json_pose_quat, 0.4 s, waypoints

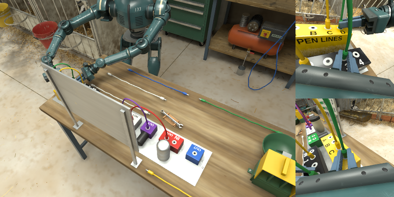R 688 -336 933, 69 62 -37, 67 -74 0, 14. L 595 -264 898, 61 -70 -37, -76 -65 0, 14. Base. Camera 1458 494 1889, -62 -19 -76, -23 97 -6
{"right": {"position": [0.688, -0.336, 0.933], "rotation": [0.200, -0.772, -0.296, -0.526], "gripper": 0.014}, "left": {"position": [0.595, -0.264, 0.898], "rotation": [0.232, 0.753, -0.346, 0.509], "gripper": 0.014}, "base": [0.000, 0.000, 0.000]}

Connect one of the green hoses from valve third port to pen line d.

{"right": {"position": [0.690, -0.336, 0.913], "rotation": [0.195, -0.787, -0.303, -0.501], "gripper": 0.000}, "left": {"position": [0.598, -0.263, 0.880], "rotation": [0.222, 0.768, -0.347, 0.491], "gripper": 0.000}}
